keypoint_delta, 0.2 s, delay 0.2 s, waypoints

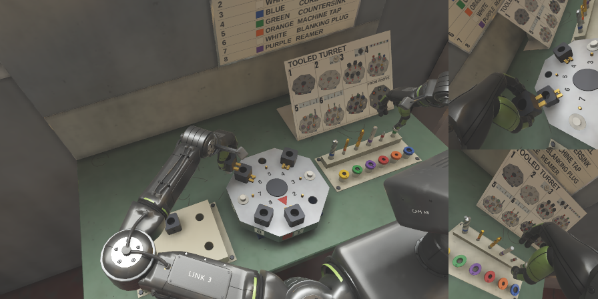R 442 729 669, 0 100 0, -35 0 94, 48, tips 15 15 124, 24 78 125, 6 78 125, -10 40 66, -22 39 59. L -61 744 560, 0 100 0, -37 0 -93, 40, tips 14 -19 124, 24 -74 125, 6 -75 125, -10 -43 56, -22 -42 51. Base. Camera 929, -7 78 63, 100 10 0

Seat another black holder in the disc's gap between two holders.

R500500500t500500500i500500500m500500501r500500500l501500500 L517496511499500516502500483t502472492i498515497m500514496r500500500l500500500 B500500500
